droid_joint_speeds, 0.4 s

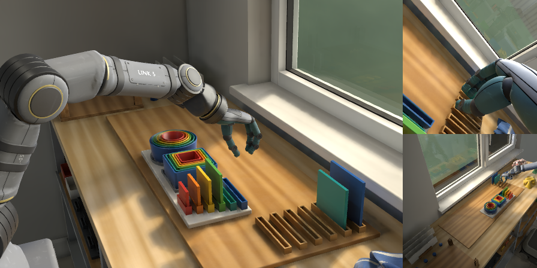R joints 21 22 43 93 -50 34 47, 593 102 163, 14 -3 -99, 99 -1 14, 16, tips 13 25 105, 17 53 106, 4 54 106. Torso joints 450. Base. Camera 138 -840 651, 33 86 -39, 93 -37 -4

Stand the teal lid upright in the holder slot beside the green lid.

[0.06, 0.59, -0.10, -0.66, -0.03, -0.10, -0.44, 0.80, 0.000, 0.000, 0.000, 0.000, 0.000, 0.000, 0.000, 0.000, 0.000, 0.000, 0.000, 0.000, 0.000]
